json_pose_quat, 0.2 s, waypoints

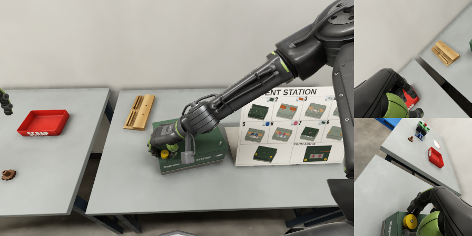R 386 -29 118, 1 0 -100, 40 91 1, 32, tips 15 23 124, 23 70 125, 7 70 125, -10 40 66, -21 39 60. L 434 331 334, 0 1 -100, -94 34 0, 11, tips 15 -29 124, 15 -65 126, 6 -44 74, -10 -40 66, -21 -39 59. Base. Camera 99 -14 629, 64 -13 -76, -20 -98 0
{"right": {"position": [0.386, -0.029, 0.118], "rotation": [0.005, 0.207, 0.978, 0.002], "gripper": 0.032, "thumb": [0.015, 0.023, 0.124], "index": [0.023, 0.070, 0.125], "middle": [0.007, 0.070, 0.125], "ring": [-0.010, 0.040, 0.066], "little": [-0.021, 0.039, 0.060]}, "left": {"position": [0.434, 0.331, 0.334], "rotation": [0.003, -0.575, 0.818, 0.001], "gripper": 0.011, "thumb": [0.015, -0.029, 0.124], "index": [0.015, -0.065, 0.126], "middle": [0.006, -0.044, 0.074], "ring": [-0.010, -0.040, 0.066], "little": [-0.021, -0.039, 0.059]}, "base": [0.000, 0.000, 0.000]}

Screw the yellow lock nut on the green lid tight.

{"right": {"position": [0.386, -0.028, 0.117], "rotation": [0.005, 0.224, 0.975, 0.001], "gripper": 0.023, "thumb": [0.015, 0.028, 0.124], "index": [0.023, 0.066, 0.125], "middle": [0.007, 0.066, 0.125], "little": [-0.022, 0.039, 0.060]}, "left": {"position": [0.434, 0.331, 0.333], "gripper": 0.010, "thumb": [0.015, -0.028, 0.124], "middle": [0.006, -0.043, 0.074], "little": [-0.021, -0.039, 0.058]}}
